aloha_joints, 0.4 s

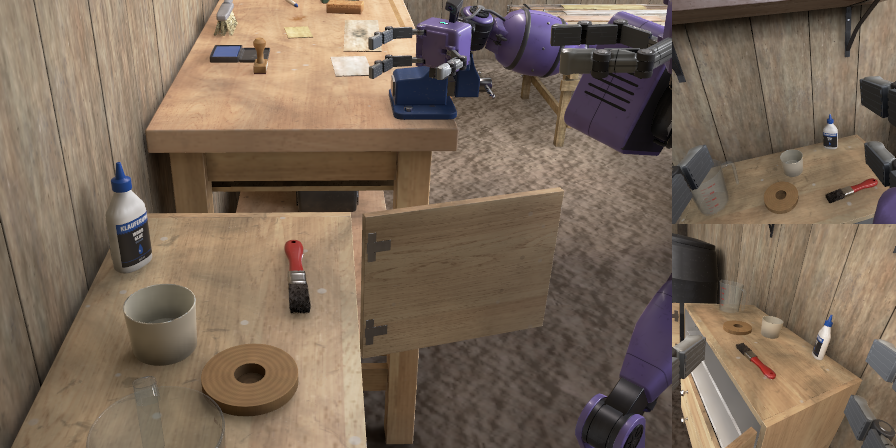R joints -38 22 84 119 -23 53 -70, 222 -561 1039, 99 11 -7, 12 -99 1, 128. L joints 108 54 -22 128 59 -61 -134, 557 -103 1238, 54 -84 -7, -83 -55 10, 128. Torso joints 262. Camera 1225 250 1423, -63 -61 -48, -70 72 0
[1.887, 0.942, -0.377, 2.230, 1.037, -1.068, -2.336, 1.00, -0.655, 0.382, 1.458, 2.082, -0.404, 0.928, -1.220, 1.00, 0.262]

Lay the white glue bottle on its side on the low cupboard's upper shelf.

[1.887, 0.942, -0.377, 2.229, 1.037, -1.067, -2.337, 1.00, -0.670, 0.419, 1.467, 2.107, -0.409, 0.874, -1.193, 0.69, 0.262]
